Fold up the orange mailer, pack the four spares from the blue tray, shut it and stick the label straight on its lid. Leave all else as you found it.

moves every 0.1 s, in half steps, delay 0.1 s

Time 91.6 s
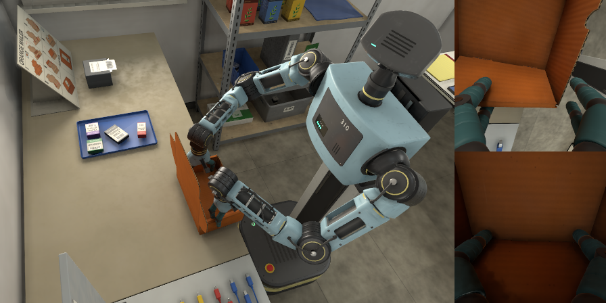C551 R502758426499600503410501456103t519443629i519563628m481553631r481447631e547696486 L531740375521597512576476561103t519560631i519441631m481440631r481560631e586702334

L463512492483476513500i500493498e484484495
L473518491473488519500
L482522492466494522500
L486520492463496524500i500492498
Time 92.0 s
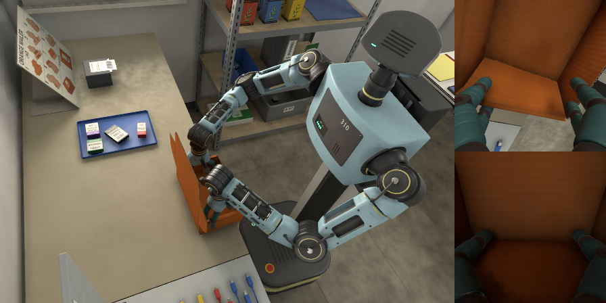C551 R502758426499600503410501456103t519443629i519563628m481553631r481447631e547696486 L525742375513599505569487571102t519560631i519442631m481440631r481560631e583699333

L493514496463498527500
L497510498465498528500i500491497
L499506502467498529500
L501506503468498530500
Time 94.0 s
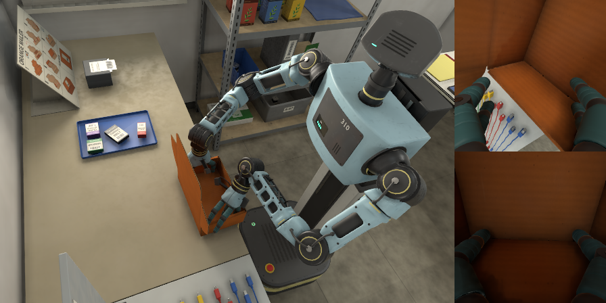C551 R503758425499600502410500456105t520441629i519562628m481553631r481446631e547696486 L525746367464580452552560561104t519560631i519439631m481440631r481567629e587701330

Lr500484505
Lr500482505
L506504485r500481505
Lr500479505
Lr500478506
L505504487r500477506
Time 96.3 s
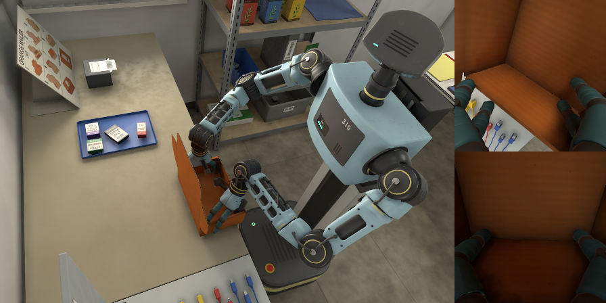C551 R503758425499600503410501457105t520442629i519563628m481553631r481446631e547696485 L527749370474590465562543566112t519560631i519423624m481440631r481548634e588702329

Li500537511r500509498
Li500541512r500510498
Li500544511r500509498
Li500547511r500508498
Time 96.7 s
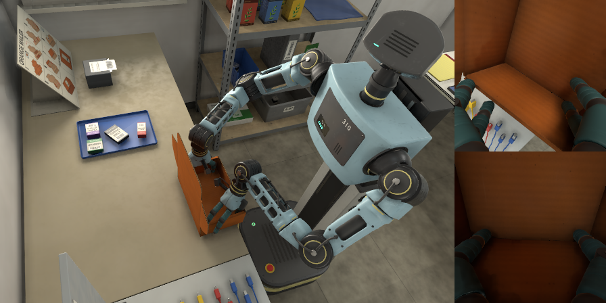C551 R503758425499600503410501457105t520442629i519563628m481553631r481446631e547696485 L527749370474590466563542565112t519560631i519424624m481440631r481555632e588702329

Li500550510r500507498
Li500553509
Li500555509
Li500555508
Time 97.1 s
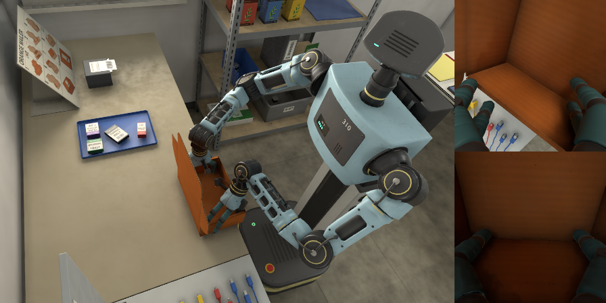C551 R503758425499600503410501457105t520442629i519563628m481553631r481446631e547696485 L527748370474590465563543565112t519560631i519426626m481440631r481561631e588702329

Li500555507r500502499
Li500556506r500501499
hold
Li500557506r500500499
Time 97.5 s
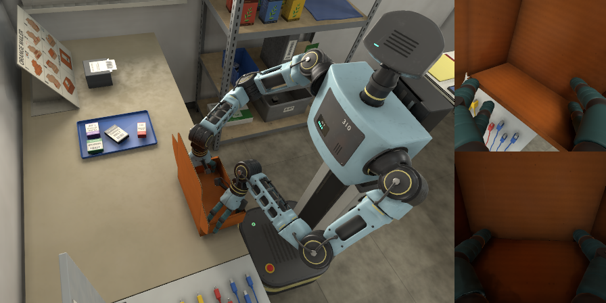C551 R503758425499600503410501457105t520442629i519563628m481553631r481446631e547696485 L527748370474590465563543565112t519560631i519428626m481440631r481563630e588702329

Li500557505r500499500
hold
L498518496505498484500e493496500
L493506496504494486500i500556505
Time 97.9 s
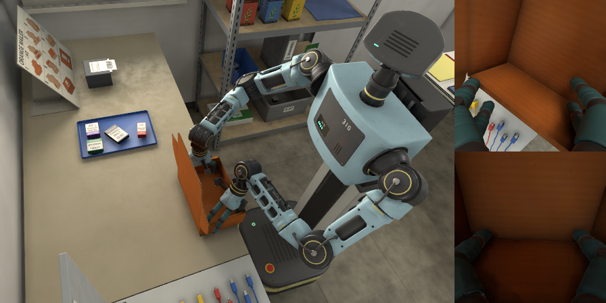C551 R503758425499600503410501457105t520442629i519563628m481553631r481446631e547696485 L527748369473590465563544565112t519560631i519429627m481440631r481561630e588702329

L490494497502492489500r500500501
L489484498501490491500
L491474504508496486500r500499501
L491462511519504476500
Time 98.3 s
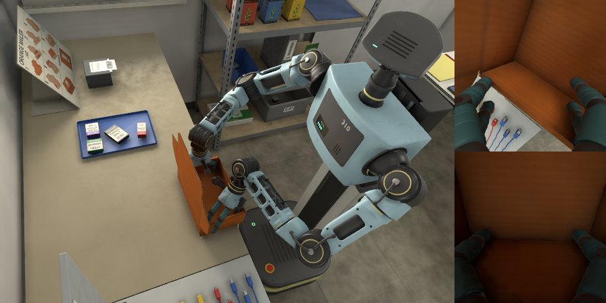C551 R503758425499600503410500457105t520441629i519562628m481553631r481446631e547696486 L525745368475589462560545567098t519560631i519446632m481440631r481562631e586700329

L490458513527512469500i500534499
L488460512529518466500i500520499
L489462507529522466500i500480501
L491464504528524468500i500464499e479472485
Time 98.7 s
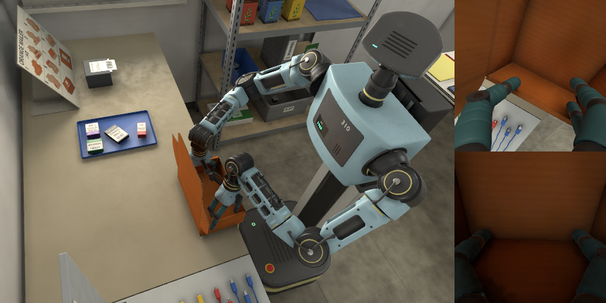C551 R503758425499600502410500457105t520441629i519562628m481553631r481446631e547696486 L525738370487596476570526567064t519560631i519480633m481440631r481561631e584698330

L498472487532524481500i500464498e498474455
L510482467535524495500i500477496e530486425
Re500500500 L520488449540522507500i500488497e563498407
L525490441541522513500
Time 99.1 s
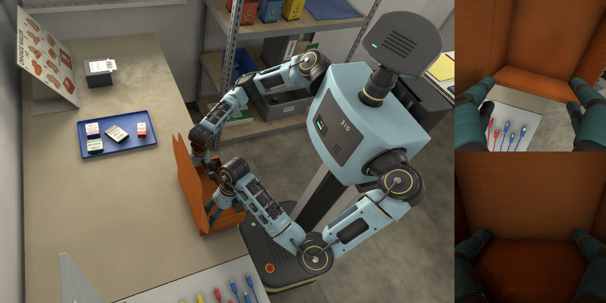C551 R503758425499600502410500457105t520441629i519562628m481553631r481446631e547696486 L525734368494600494580508559100t519560631i519443632m481440631r481561631e583695324

L526490439542522515500
L526492439542522515500i500499500
L526494439541522517500e600500436
L525494441541522517500e599498445
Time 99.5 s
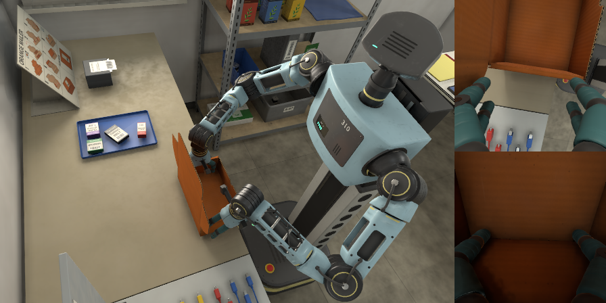C551 R503758425499600503410500457105t520441629i519562628m481553631r481446631e546695486 L530732357486596523587501548104t519560631i519440631m481440631r481561631e601695306

L525494441542522515500e594492453
L524494440540522514500
L512492440542522515500
L498494441540522514500
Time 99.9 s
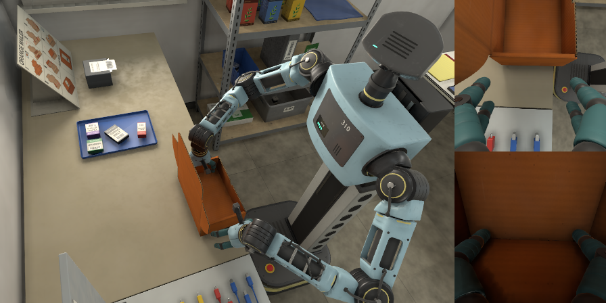C551 R503758425499600503410500457105t520441629i519562628m481553631r481446631e546695486 L534730349482588543592499538104t519560631i519440631m481440631r481561631e613694301

L471494443540524514500
L447494448539524513500
L440492488531518511500
L448490537
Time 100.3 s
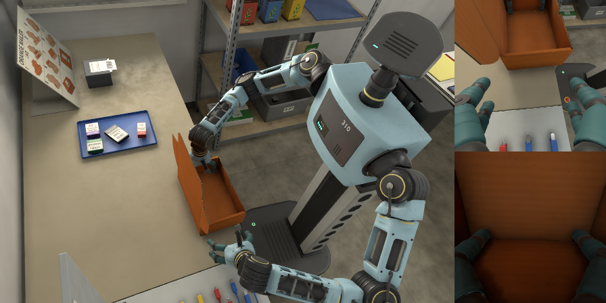C551 R503758425499600503410500457105t520441629i519562628m481553631r481446631e546695486 L530729340483575564597499526104t519560631i519440631m481440631r481561631e616693299

L492492569508498502500
L539496576502488501500
L571500576500476500500
L580500581500468500500
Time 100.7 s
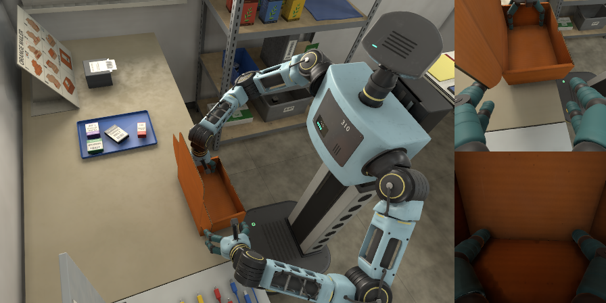C551 R503758425499600502410500457105t520441629i519562628m481553631r481446631e546695486 L530728349481571568596500527105t519560631i519439631m481440631r481561631e613696302

L557498593500464500500
L523496604501462498500i500505501
L482496606502462501500i500507502
L451500603502462501500i500508502
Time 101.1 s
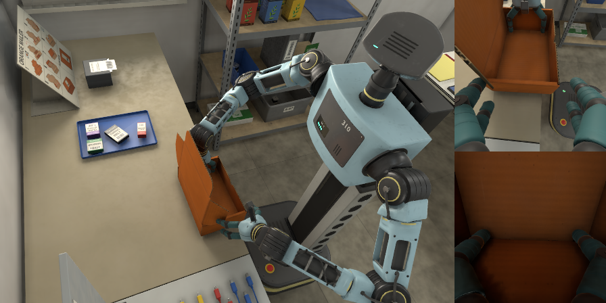C551 R503758425499600502410500456105t520441629i519562628m481553631r481446631e546695486 L538728363467571562588500547108t519560631i519436630m481440631r481561631e626697301

L424504590502462501500i500507502
L406508575500460500500
L392510550500462500500
L384510527500468500500
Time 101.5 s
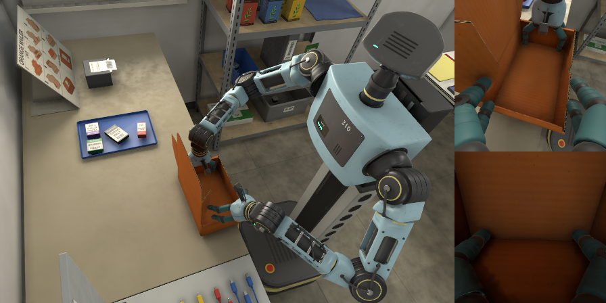C551 R503758425499600503410500457105t520441629i519562628m481553631r481446631e546695486 L527728376454571554576499565102t519560631i519442631m481440631r481561631e619705311

L408506511499478502500i500501501
L443504502497488501500i500499500
L504502498497504501500i500496500
L552500494498520499500i500493499
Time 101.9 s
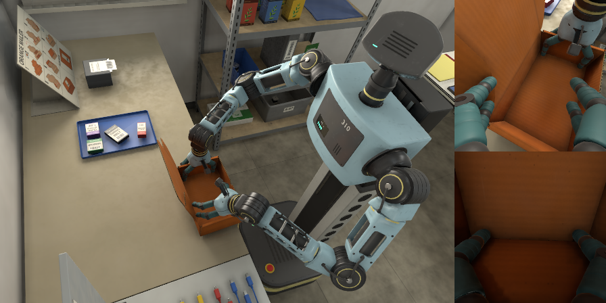C551 R503758425499600503410500457105t520441629i519562628m481553631r481446631e546695486 L514729378448570548567499574096t519560631i519448633m481440631r481561631e609708319

L582500478498532499500i500490498
L592502461497536498500i500490498
L588504440494540494500i500492498
L579504428492540493500i500494498
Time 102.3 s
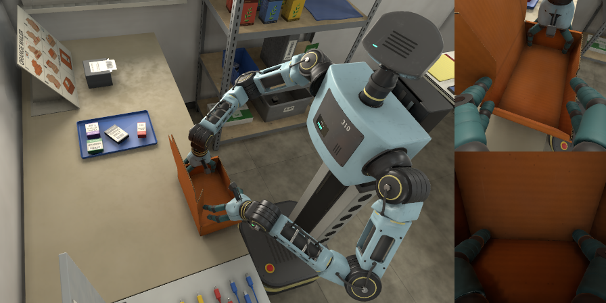C551 R503758425499600503410500457105t520441629i519562628m481553631r481446631e546695486 L529728373457571555580501560105t519560631i519439632m481440631r481561631e619704309

L556502440492532493500i500497499
L531502463496520495500i500502500
L511502485
hold
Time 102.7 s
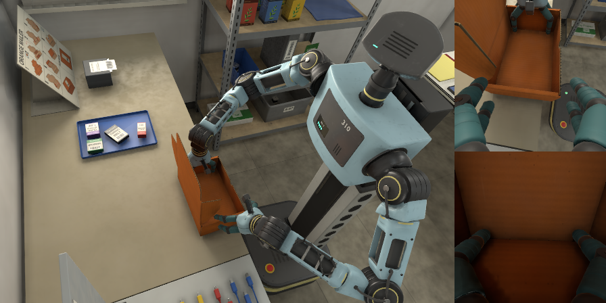C551 R503758425499600503410500457105t520441629i519562628m481553631r481446631e546695486 L536729365466574558587501549107t519560631i519437631m481440631r481561631e623699303

Li500502500
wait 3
L495502504
hold
hold
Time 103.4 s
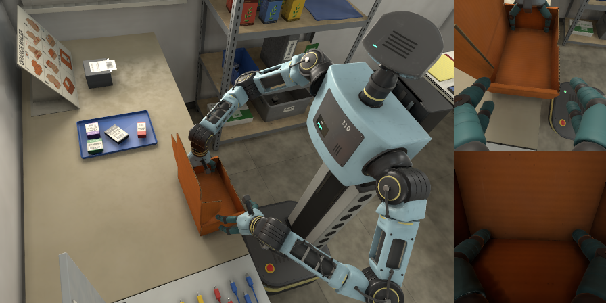C551 R503758425499600503410500457105t520441629i519562628m481553631r481446631e546695486 L536729365467574559587500549104t519560631i519440631m481440631r481561631e623699303

hold
L497486505492512502500t500497500i500504500m500503500r500497500
L499468509484524504500t500489500i500512500m500512500r500488500
L500456512477536507500t500489500i500512500
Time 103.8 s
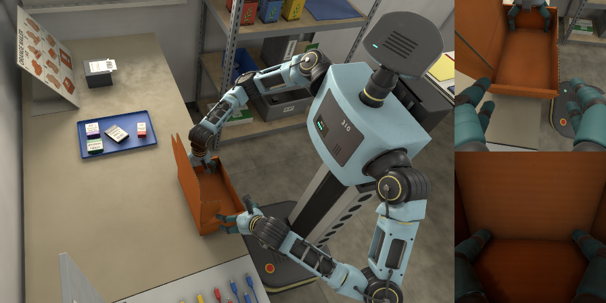C551 R503758425499600503410500457105t520441629i519562628m481553631r481446631e546695486 L536728365469575558589502546100t519558631i519442631m481442631r481559631e623699303

L502450513474540508500t500489500i500512500m500511500r500489500
L502450513474540508500t500489500i500512500m500511500r500489500
L502448513475540506500t500496500i500505500m500504500r500490500
L502450513477540507500t500496500i500505500m500504500r500496500
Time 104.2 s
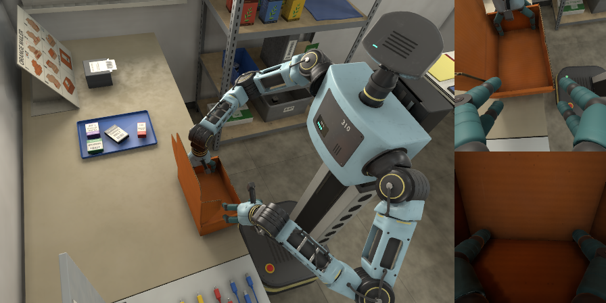C551 R503758425499600503410500457105t520441629i519562628m481553631r481446631e546695486 L537720366477581553596511525071t519544631i519456631m481455631r481546631e615696302

L502450513477540507500t500497500i500503500m500504500r500496500
L501450514474540508500t500495500i500508500m500508500r500494500
L498450515474540508500t500498500i500502500m500503500r500498500
L495452516474540508500t500494499i500510499m500509499r500491499
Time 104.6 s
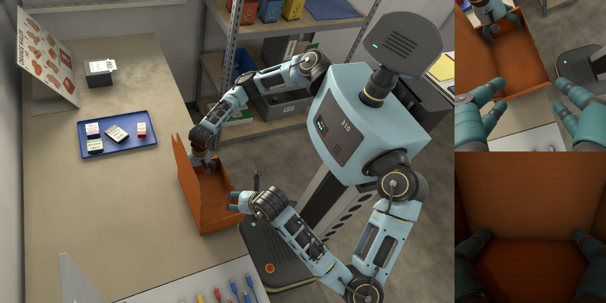C551 R503758425499600503410500457105t520441629i519562628m481553631r481446631e546695486 L539712368484587546598518501062t519540631i519461631m481460631r481540632e606693302

L490456517474538508500t500501500i500498500m500499500r500501500
L483458518473536510500t500501500
L476460518470534512500r500504500
L470462520469532514500m500498500e432454518
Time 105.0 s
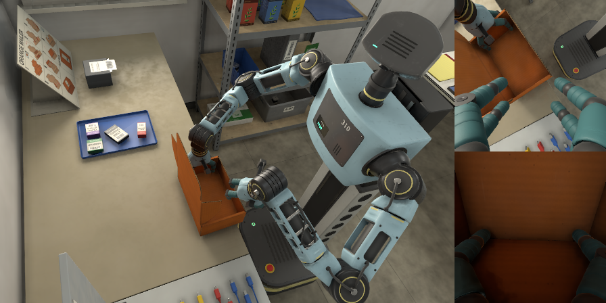C551 R503758425499600503410500457105t520441629i519562628m481553631r481446631e546695486 L537704370487593536595522477061t519539631i519462631m481462631r481538631e595688304

L465466521469532514500e434442515
L460468521468532516500e435432513
L458470520468532516500e439426513
L458470520468530516500e444426516
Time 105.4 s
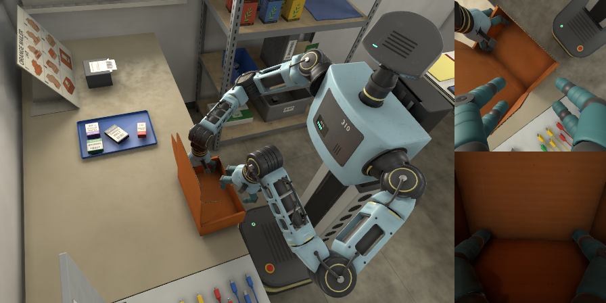C551 R503758425499600503410500457105t520441629i519562628m481553631r481446631e546695486 L532699373485597521587523456063t519540631i519460631m481460631r481540631e584680307

L456470520469530517500e449426519
L456470520469530517500e454430524
L457470521469532517500e459434527
L458470520468532516500e462432529
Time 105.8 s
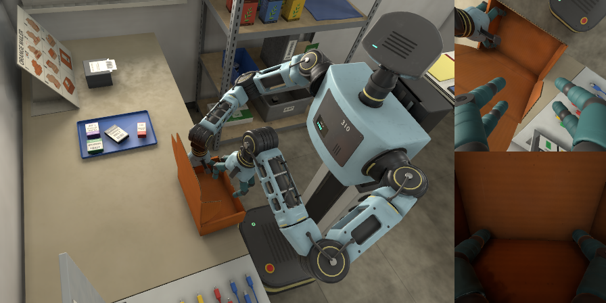C551 R503758425499600503410500457105t520441629i519562628m481553631r481446631e546695486 L525694375478597507575522438063t519540631i519460631m481460631r481540631e575668310

L458470520468532516500e467436529
L458470520468530516500e469450537
L458470520469530517500e472460539
L457470519469530517500e476464537
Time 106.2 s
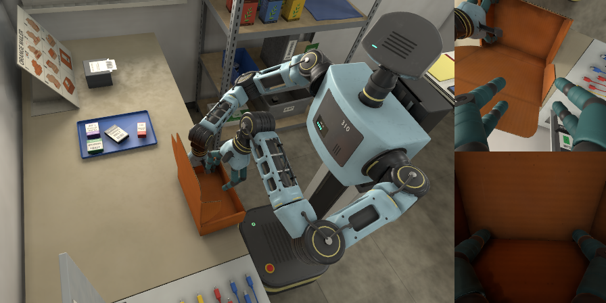C551 R503758425499600502410500457105t520441629i519562628m481553631r481446631e546695486 L519689378469595494561515422063t519540631i519460631m481460631r481540631e569658315

L458472520469532517500e478460534
L458472520468532516500e480462535
L455472518470530515500
L437480500479522508500
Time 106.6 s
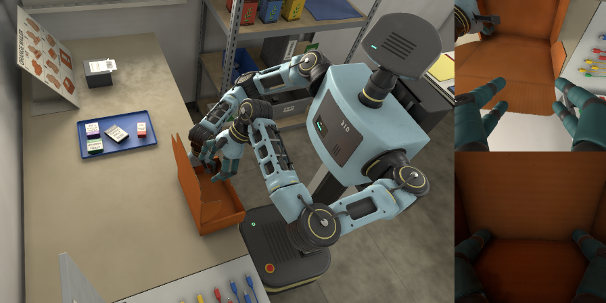C551 R503758425499600502410500457105t520441629i519562628m481553631r481446631e546696487 L512684381459590484545505411063t519540631i519460631m481460631r481540631e565652321

L422492482490512501500
L424502476499504495500
L437508477505500491500
L452512483506500490500
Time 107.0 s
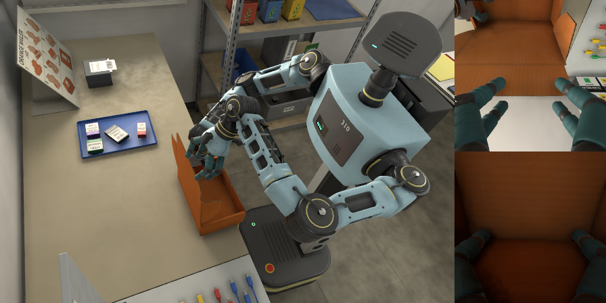C551 R503758425499600502410500457105t520441629i519562628m481553631r481446631e546695486 L501682378458589481539499408063t519540631i519460631m481460631r481540631e564649325

L461518487506500490500
L468548488506500490500
L473578491
L482574494496500507500
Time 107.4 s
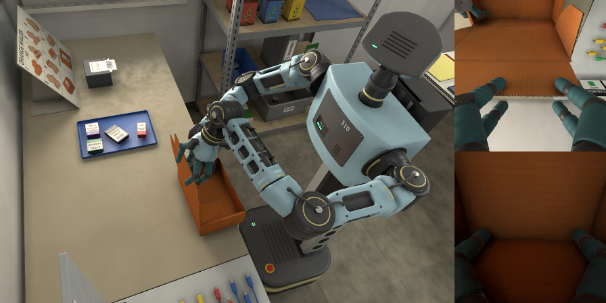C551 R503758425499600502410500457105t520441629i519562628m481553631r481446631e546695486 L495686376463592484539500408063t519540631i519460631m481460631r481540631e563650327

L491550499489500523500
L501528503483500537500
L502520504483500541500e509506480
Re506506497 L501518503487500530500e506502485
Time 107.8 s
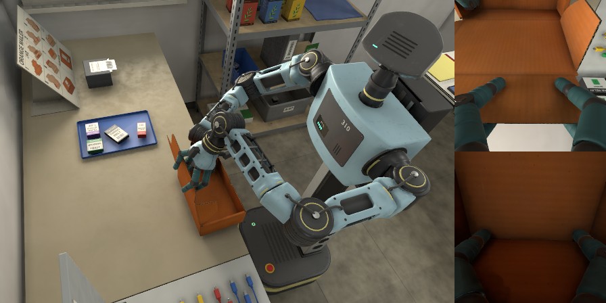C551 R503758425499600503410500457105t520441629i519562628m481553631r481446631e546695486 L494693375452585480539500408064t519540631i519460631m481459631r481540631e564654326

Lr500499500
Lt499500500
Lm500501500
Li500501500
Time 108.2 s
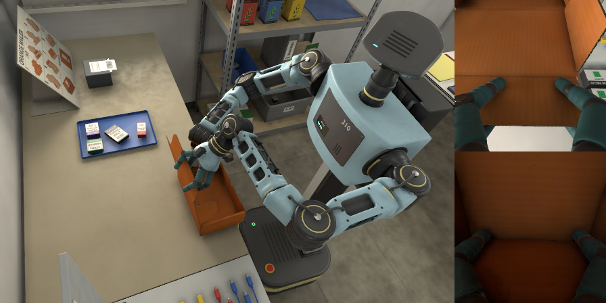C551 R503758425499600503410500457105t520441629i519562628m481553631r481446631e546695486 L495694376444580477539501408064t519540631i519460631m481459631r481540631e565654323

L495510501497500501500
L496512502495500509500m500502500r500499500
L497514501490500522500
L499518502483500534500
L497520501480500542500
